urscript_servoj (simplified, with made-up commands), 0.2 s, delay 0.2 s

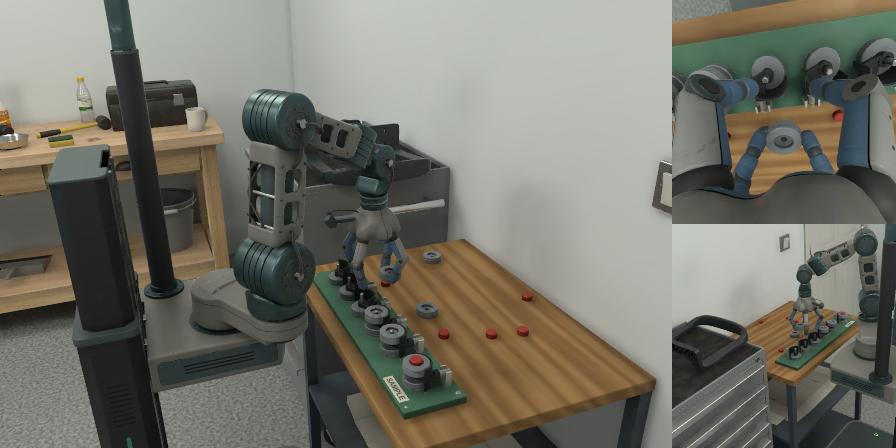R joints 61 -92 0 124 0 55 -7, 395 5 103, 1 0 -100, 79 61 1, 77, tips 0 -52 158, 52 0 157, 0 44 158, -44 0 158. Torso joints 504. Base. Camera -38 -1086 714, 28 88 -39, 95 -31 -3
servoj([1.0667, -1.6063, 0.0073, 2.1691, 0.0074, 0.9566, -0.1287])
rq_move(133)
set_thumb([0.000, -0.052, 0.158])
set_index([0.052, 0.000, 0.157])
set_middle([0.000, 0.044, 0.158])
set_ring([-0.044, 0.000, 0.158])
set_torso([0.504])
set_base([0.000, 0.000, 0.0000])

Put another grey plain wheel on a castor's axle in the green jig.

servoj([1.1364, -1.7589, -0.1677, 2.3887, -0.0064, 0.9201, -0.0426])
rq_move(156)
set_thumb([0.000, -0.053, 0.157])
set_middle([0.000, 0.031, 0.155])
set_ring([-0.031, 0.000, 0.155])
set_base([0.000, 0.000, -0.0004])
